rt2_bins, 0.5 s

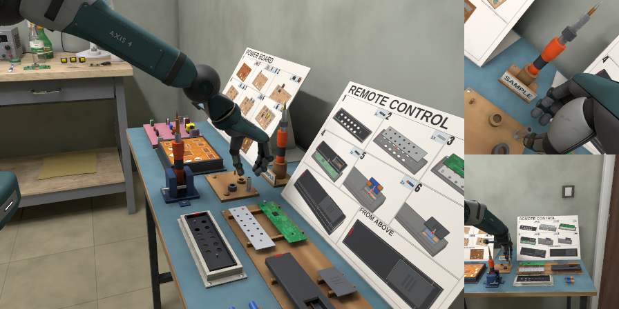R 670 190 65, 0 0 -100, 96 27 0, 22, tips 15 28 124, 24 66 126, 6 65 126. Base. Camera 614 -568 431, 2 92 -40, 100 -1 2

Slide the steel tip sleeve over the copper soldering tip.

0 129 128 111 128 128 128 244 128 135 128 128 119 128 128 119 128 128 128 128
